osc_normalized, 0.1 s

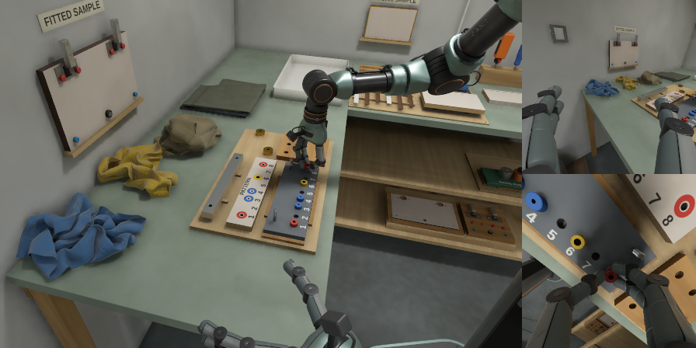R 387 -430 55, 1 0 -100, 49 -87 0, 8, tips 0 -13 145, 12 12 146, -12 13 146. L 593 103 229, 63 -77 -7, -77 -63 -5, 126, tips 0 75 145, 12 -74 147, -12 -74 147. Base. Camera 627 369 635, -10 -79 -60, -99 11 3

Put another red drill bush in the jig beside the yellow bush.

[0.001, 0.001, -0.017, 0.000, 0.000, 0.000, 1.00, 0.000, 0.000, 0.000, 0.000, 0.000, 0.000, 0.000, 0.000, 0.000, 0.000, 0.000, 0.000, 0.000, 0.000, 0.000, -1.00, 0.000, 0.000, 0.000, 0.000, 0.000, 0.000, 0.000, 0.000, 0.000, 0.000, 0.000, 0.000]
